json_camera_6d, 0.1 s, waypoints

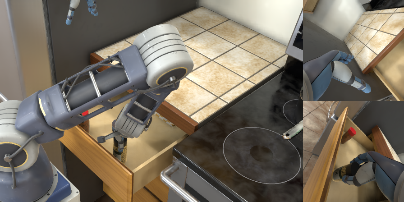R -103 131 1279, -6 77 64, -27 -63 73, 37, tips 13 14 104, 17 62 105, 3 64 105, -11 57 102. L -217 -262 1268, -5 77 63, -72 41 -56, 81, tips 13 10 103, 18 -89 104, 3 -89 105, -11 -90 102. Camera 1742, 5 -77 -63
{"right": {"position": [-0.103, 0.131, 1.279], "rotation": [-0.961, 0.132, -0.243, -0.271, -0.628, 0.730], "gripper": 0.037, "thumb": [0.013, 0.014, 0.104], "index": [0.017, 0.062, 0.105], "middle": [0.003, 0.064, 0.105], "ring": [-0.011, 0.057, 0.102]}, "left": {"position": [-0.217, -0.262, 1.268], "rotation": [0.693, 0.484, -0.535, -0.719, 0.408, -0.563], "gripper": 0.081, "thumb": [0.013, 0.010, 0.103], "index": [0.018, -0.089, 0.104], "middle": [0.003, -0.089, 0.105], "ring": [-0.011, -0.090, 0.102]}}

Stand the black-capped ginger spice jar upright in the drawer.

{"right": {"position": [-0.104, 0.146, 1.290], "rotation": [-0.962, 0.130, -0.239, -0.267, -0.627, 0.732], "gripper": 0.022, "thumb": [0.014, 0.035, 0.099], "index": [0.017, 0.050, 0.102], "middle": [0.003, 0.056, 0.104], "ring": [-0.010, 0.056, 0.101]}, "left": {"position": [-0.216, -0.262, 1.268], "rotation": [0.693, 0.484, -0.535, -0.719, 0.408, -0.562], "gripper": 0.081, "thumb": [0.013, 0.010, 0.103], "index": [0.018, -0.089, 0.104], "middle": [0.003, -0.089, 0.105], "ring": [-0.011, -0.090, 0.102]}}
